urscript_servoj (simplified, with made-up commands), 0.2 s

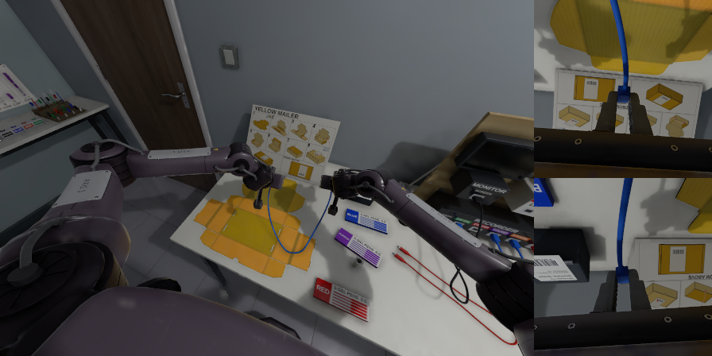R joints 66 21 -77 79 -44 -48 108, 671 -9 123, 68 11 -72, -16 99 0, 14. L joints 74 56 -88 111 -50 -45 129, 584 209 139, 68 2 -74, -3 100 0, 14. Torso joints 747. Base. Head 24 46. Camera 131 34 658, 63 28 -72, 41 -91 0
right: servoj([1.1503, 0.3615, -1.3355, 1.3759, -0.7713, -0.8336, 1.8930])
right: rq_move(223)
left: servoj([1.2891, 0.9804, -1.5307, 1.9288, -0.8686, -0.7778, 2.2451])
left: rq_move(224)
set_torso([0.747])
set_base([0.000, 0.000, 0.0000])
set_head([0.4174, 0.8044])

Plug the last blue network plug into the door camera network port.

right: servoj([1.1847, 0.4449, -1.2648, 1.5222, -0.9003, -0.8321, 1.9409])
right: rq_move(255)
left: servoj([1.3709, 1.0623, -1.4875, 2.0090, -0.9119, -0.6746, 2.1916])
left: rq_move(255)
set_base([0.000, 0.000, 0.0003])
